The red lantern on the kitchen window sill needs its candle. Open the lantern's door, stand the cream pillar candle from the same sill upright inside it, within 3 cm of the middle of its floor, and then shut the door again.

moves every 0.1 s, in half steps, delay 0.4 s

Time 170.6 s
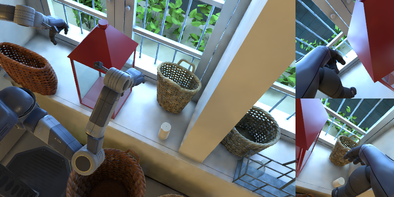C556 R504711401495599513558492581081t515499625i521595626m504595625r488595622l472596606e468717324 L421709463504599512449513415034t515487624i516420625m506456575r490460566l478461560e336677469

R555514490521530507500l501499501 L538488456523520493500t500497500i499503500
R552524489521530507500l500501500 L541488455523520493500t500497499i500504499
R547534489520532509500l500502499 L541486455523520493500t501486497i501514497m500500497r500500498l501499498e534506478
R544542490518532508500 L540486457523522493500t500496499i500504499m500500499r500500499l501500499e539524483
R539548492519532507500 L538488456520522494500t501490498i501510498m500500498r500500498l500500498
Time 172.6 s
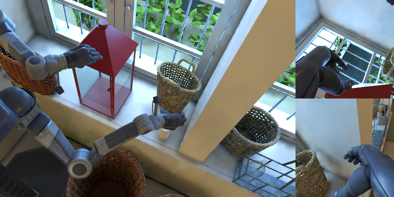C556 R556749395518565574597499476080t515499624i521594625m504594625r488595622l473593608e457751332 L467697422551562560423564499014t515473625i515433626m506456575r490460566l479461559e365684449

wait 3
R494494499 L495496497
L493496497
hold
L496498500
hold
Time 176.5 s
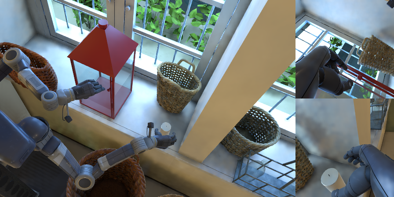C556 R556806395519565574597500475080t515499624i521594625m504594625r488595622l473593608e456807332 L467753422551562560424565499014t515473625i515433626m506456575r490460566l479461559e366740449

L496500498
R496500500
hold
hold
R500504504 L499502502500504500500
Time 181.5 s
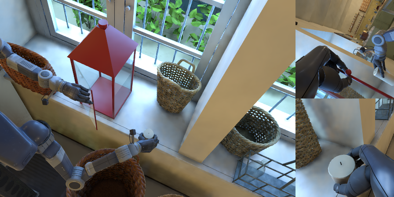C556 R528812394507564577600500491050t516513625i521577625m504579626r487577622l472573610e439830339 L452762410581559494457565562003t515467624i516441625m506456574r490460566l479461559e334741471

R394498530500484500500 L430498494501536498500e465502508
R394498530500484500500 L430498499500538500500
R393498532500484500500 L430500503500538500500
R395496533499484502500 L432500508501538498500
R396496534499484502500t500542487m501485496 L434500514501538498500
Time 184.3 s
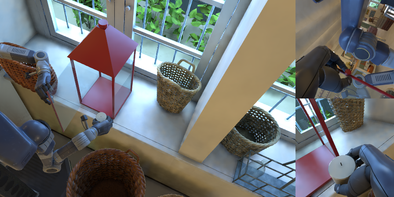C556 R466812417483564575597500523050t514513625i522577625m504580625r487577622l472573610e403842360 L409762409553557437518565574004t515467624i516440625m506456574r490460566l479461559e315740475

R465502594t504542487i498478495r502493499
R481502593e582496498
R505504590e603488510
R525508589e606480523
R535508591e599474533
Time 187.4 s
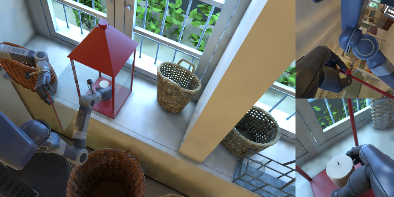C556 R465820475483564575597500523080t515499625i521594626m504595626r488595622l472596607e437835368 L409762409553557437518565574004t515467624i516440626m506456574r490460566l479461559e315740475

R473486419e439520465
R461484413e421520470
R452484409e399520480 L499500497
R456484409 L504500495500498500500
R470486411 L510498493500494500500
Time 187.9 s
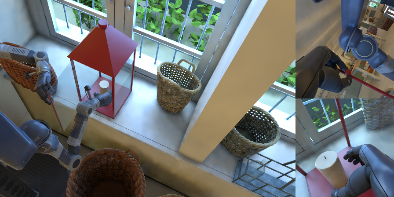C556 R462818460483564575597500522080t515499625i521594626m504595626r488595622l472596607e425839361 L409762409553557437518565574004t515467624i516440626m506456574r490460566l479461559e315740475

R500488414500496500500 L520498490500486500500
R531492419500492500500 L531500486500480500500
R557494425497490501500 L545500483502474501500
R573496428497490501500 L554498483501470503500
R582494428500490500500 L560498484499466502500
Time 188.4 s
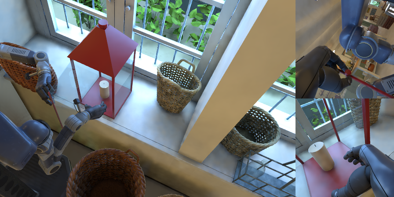C556 R455814436482564575597500523080t515499625i521594626m504595626r488595622l472596607e398842359 L411762408556557440514565574004t515467624i516440626m506456574r490460566l479461559e316740475

R580494427500490500500 L563500487500464500500
R580494427500492500500e573484461 L562500494500464500500
R577494428500492500500 L563498498500464500500
R570494435500492500500 L563498503500462500500
R560494446501494498500e552482482 L563498507500462500500
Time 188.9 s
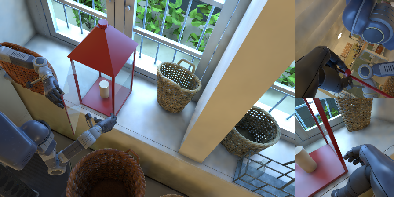C556 R476813414475564572594500533080t515499625i521594626m504595626r488595622l472596607e415841355 L429762404571558460489565575004t515467624i516440626m506456574r490460566l479461559e321738473

R544496461501496498500e536486493 L560496512500464500500e536498488
R526496477500496500500 L560496519500464500500
R510496489 L558498522500462500500
R500498496 L558498527500462500500e547542498
L556498531499464502500e550550497
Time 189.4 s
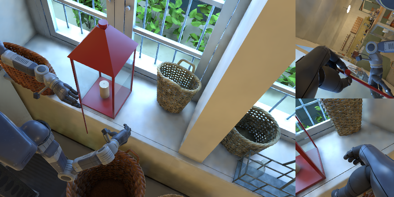C556 R492812400471564571592500538080t515499625i521594626m504595626r488595622l472596607e430836348 L446762407579559483466565568004t515467624i516440626m506456574r490460566l479461559e330738471

L553500533499464502500e550550492
L551500537500464500500e548542487
R498498499 L548498540500464500500e546530482
L543496544498464499500e542524480
L539496544499466497500e539516478
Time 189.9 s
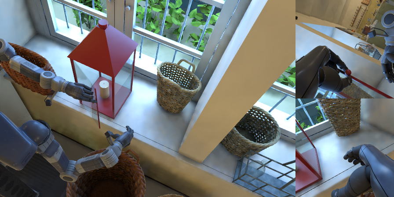C556 R493812398470564571592500539080t515499625i521594626m504595626r488595622l472596607e432836347 L462762416579561510444564552004t515467624i516440626m506456574r490460566l479461559e342747469

L531498538500472500500e530500479
L521498532500478500500e522494481
L512496521501484498500
L507498514501490498500t500503500i499497500
Lt500508500i499493499
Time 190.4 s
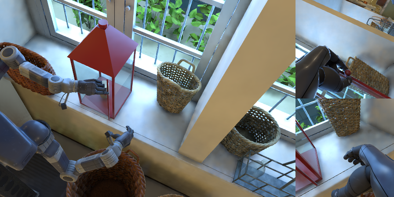C556 R493812398470564571592500539080t515499625i521594626m504595626r488595622l472596607e432836347 L474762429571561535430564530004t515467624i516440626m506456574r490460566l479461559e353752464

L499498502500498500500
hold
Lt500501500
Ll500500501
Li500499501
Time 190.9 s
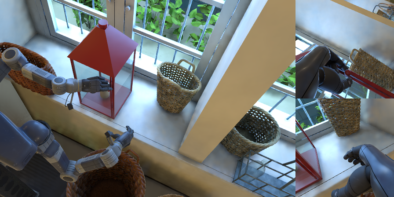C556 R493811398470564571592500539080t515499625i521594626m504595626r488595622l472596607e432836347 L476762432569561539428565526012t515473625i515435625m506456574r490460566l479461559e355751462

L495498497
L490496493
L483490484
L475486473
L466482460
L459478455
L459476455
L461478460
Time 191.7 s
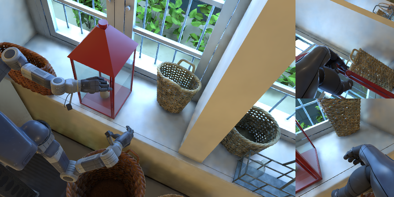C556 R493812398470564570592500539080t515499625i521594626m504595626r488595622l472596607e432836347 L473760429569561539428565525015t515474625i515432626m506456574r490460566l479461560e355750462

L472486470
L482490481
L490494489
hold
hold
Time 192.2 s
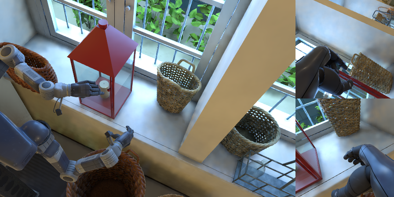C556 R493811398470564571592500539080t515499625i521594626m504595626r488595622l472596607e432836347 L464755419569561539428565525014t515474625i515432626m506456574r490460566l479461560e353745461

hold
hold
hold
hold
hold
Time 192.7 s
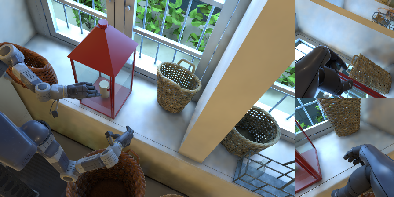C556 R493812398470564571592500539080t515499625i521594626m504595626r488595622l472596607e432836347 L463755417569561539428565525014t515474625i515432626m506456574r490460566l479461560e353744461

hold
hold
hold
hold
hold
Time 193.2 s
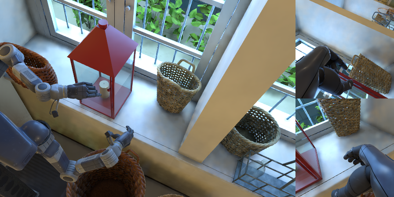C556 R493811398470564571592500539080t515499625i521594626m504595626r488595622l472596607e432836347 L463755417569561539428565525014t515474625i515432626m506456574r490460566l479461560e353744461

done
